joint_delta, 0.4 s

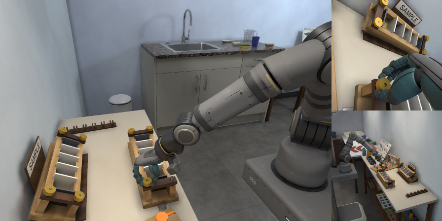R joints -42 30 -55 119 29 11 8, 499 -93 88, 0 2 -100, 81 -59 -1, 18, tips 12 23 104, 21 52 105, 5 55 105. Torso joints 508. Base. Camera 586 360 540, -27 -86 -44, -96 29 1

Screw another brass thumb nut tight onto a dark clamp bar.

R387618384471512583677485t502516495i498491497m500491497 B500500500
